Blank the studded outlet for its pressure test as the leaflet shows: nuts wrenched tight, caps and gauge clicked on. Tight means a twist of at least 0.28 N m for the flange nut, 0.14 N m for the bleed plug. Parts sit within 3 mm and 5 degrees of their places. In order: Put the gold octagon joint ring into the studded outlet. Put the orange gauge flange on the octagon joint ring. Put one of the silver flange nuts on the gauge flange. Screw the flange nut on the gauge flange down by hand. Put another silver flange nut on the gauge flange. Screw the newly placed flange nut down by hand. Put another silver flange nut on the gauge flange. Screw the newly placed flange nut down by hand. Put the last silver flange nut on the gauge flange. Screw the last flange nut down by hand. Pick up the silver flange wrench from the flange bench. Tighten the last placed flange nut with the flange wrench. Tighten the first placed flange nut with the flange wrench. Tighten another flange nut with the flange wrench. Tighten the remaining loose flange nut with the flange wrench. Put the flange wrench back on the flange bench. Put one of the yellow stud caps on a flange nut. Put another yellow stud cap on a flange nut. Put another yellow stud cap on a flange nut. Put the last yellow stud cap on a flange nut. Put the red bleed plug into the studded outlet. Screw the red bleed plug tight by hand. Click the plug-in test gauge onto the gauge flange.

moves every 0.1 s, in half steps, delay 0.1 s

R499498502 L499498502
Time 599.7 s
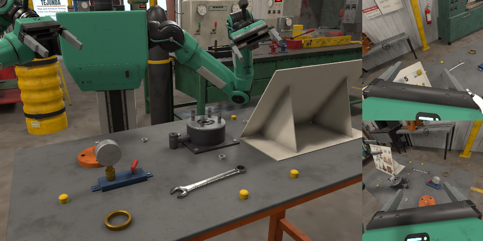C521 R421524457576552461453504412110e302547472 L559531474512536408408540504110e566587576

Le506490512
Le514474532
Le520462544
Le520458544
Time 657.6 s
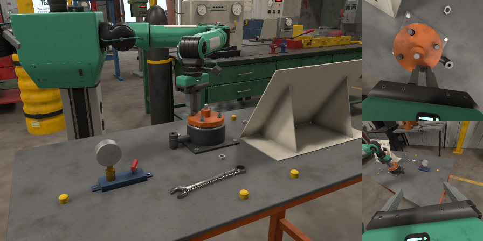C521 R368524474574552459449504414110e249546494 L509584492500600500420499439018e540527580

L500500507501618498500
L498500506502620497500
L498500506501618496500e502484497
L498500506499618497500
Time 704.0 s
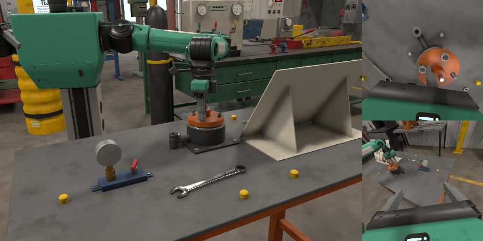C521 R368524474574552459449504414110e249547493 L515584477499600499527501596018e539537567

L502498504499618497500
L501498503501616498500
L501498503499612497500
L501498503499586497500
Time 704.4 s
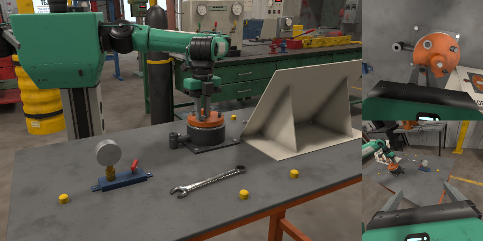C521 R368524474574552459449504414110e249547493 L515584477499600500595501532018e539537567

L501496503499558497510
L501496503501530498509
L499498502
hold
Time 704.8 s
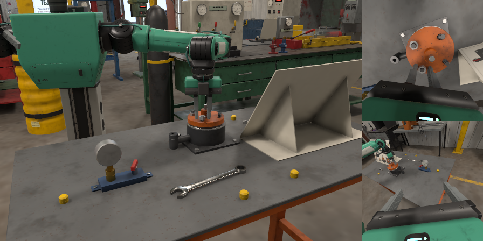C521 R368524474574552459449504414110e249547493 L516584477500600500600500495027e539536567

hold
hold
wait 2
L499498502498462499500
L499498502497422501500
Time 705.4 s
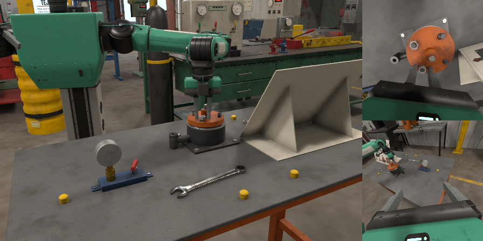C521 R368524474574552459449504414110e249547493 L516584477500600500600500498027e539537567

L499496502499398502500
L499496502499390502500
L497498501499386502500
L496498502499384502500
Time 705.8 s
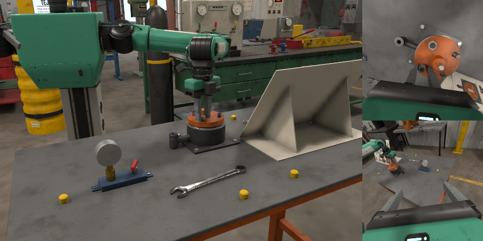C521 R368524474574552459449504414110e249547493 L516584477500600500580500559027e539537567

L498496503499384502500
L499496502499384502500
L499498502501384503500
L499498502501384503500
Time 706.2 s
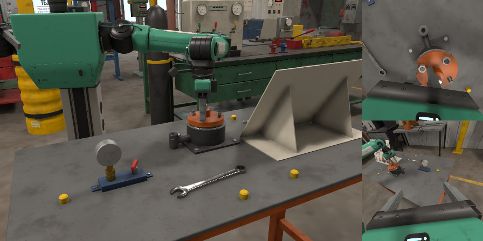C521 R368524474574552459449504414110e249547493 L516584477500600499496501600027e539537568

L499498502500386500500
L496498502500386500500
L496498502499384502500
L499498502499382502500
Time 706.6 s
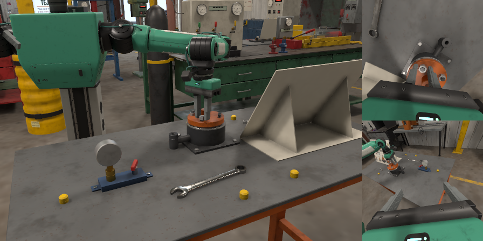C521 R368524474574552459449504414110e249547493 L516584477500600500422500563027e539538567

L499498502500384500500
L499498502500386500500
L499496502499386502500
L498496503499384502500
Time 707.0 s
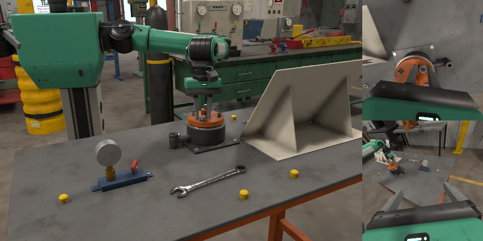C521 R368524474574552459449504414110e249547493 L516584477500600500400500493027e538538567

L498498503500384500500
L497498501500384500500e499502494
L497498501499384502500
L499498502499382502500
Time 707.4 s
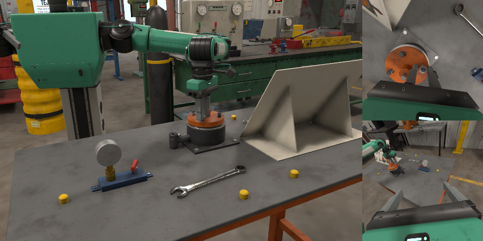C521 R368524474574552459449504414110e249547493 L516584477500600500449500414027e538538567

L498498503500382500500
L498498503500390500500
L496498502499414502500
L499496502499444502486
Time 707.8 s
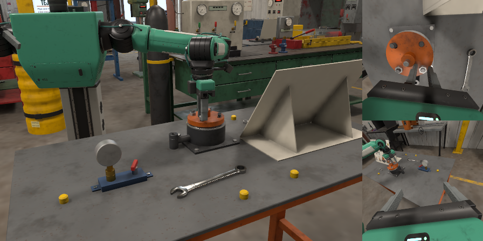C521 R368524474574552459449504414110e249547494 L516584477501600500528500404027e538538567

L499496502500470500500
hold
hold
L498498503500506500500
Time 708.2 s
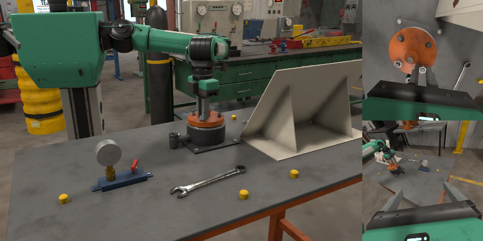C521 R368524474574552459449504414110e249547494 L516584477500600500546500411018e538539567

L498498503500538500500
L498498503501574498500
L498498503501598498500
L498498503501612498500
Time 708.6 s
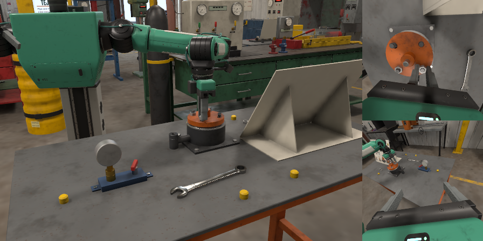C521 R368524473574552459449504414110e249547494 L516584477500600500512500401018e538539567

L498498503499618497500
L498498503499618497500
L497498505501616498500
L497498505501618498500
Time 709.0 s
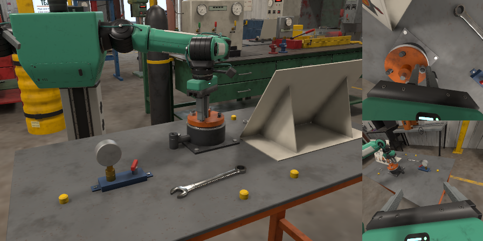C521 R368524473574552459449504414110e249547494 L516584476500600499433500426018e538538567

L498498506501616498500
L498498506501616498500
L498498506499618497500
L498498506501618496500
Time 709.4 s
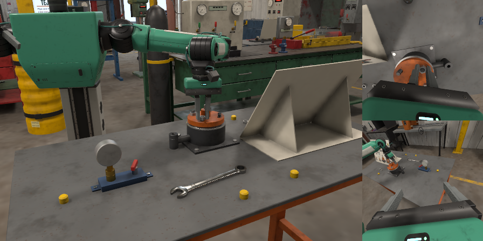C521 R368525473574552459449504414110e249547494 L516584476499600499400499502018e538538567

L500498507502618497500
L501498506502618497500
L501498506502618497500
L501498506501616496500
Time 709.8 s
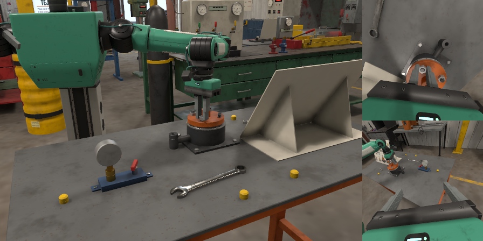C521 R368524474574552459449504414110e249547494 L515584476499600499437500577018e539538568

L501498506499616497500
L502498504499618497500
L502498504501618496500
L502498504501616496500
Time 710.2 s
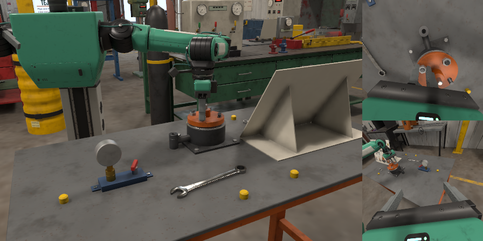C521 R368524474574552459449504414110e249547494 L515584477499600499517501599018e539538568

L502498504499616497500
L502498504499616497500
L502498504501616496500
L502498501499612497500
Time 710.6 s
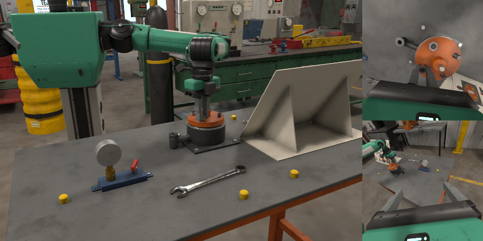C521 R368524474574552459449504414110e249547494 L515584477499600500580501560018e539537567

L502498501499588497500
L501498503499558497510
L501498503499530497509
L499498502
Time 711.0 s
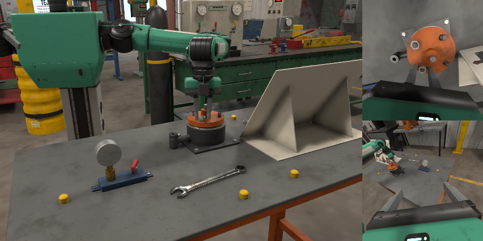C521 R368524474574552459449504414110e249547494 L516584477500600500600500497028e539537567

hold
hold
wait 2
L499498502500462500500
L499498502499422502500e499500494
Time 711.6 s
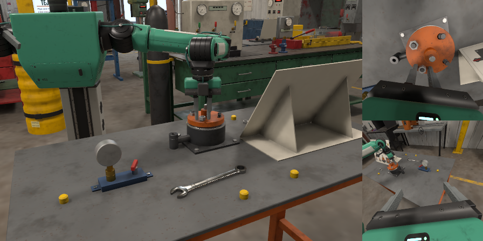C521 R368524474574552459449504414110e249547494 L516584477500600500600500496027e539537567

L496498502499398502500
L498496503499390502500
L499496502499386502500
L499498502499384502500
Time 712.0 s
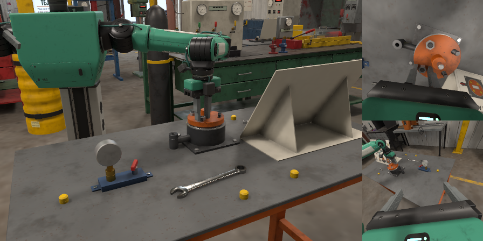C521 R368524474574552459449504414110e249547494 L516584477500600500586500551027e539537567

L497498501499384502500
L497498501499384502500
L499498502499384502500
L498498503499384502500
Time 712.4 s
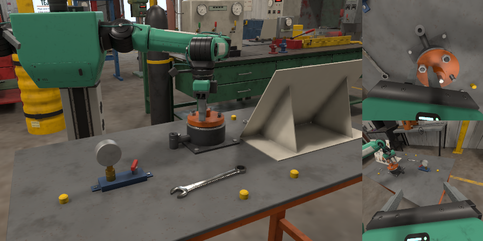C521 R368524474574552459449504414110e249547494 L516584477500600499507501600027e538538567

L498496503499384502500
L499496502499384502500
L499498502501386503500e501498496
L498498503501384503500
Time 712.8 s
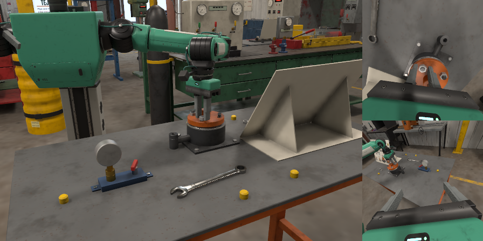C521 R368524474574552459449504414110e249547494 L516584477500600499437501578027e539538568

L499496502500384500500
L499498502500384500500
L499498502499384502500
L499498502499384502500
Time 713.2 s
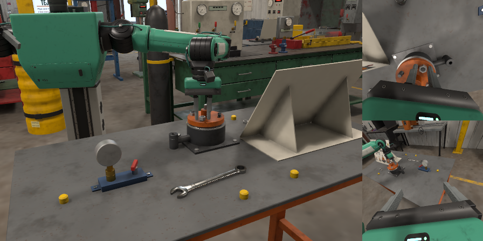C521 R368524474574552459449504414110e249547493 L516584477500600500400500504027e539537567

L498498503500384500500
L496498502500384500500
L496498502500384500500
L499498502499384502500
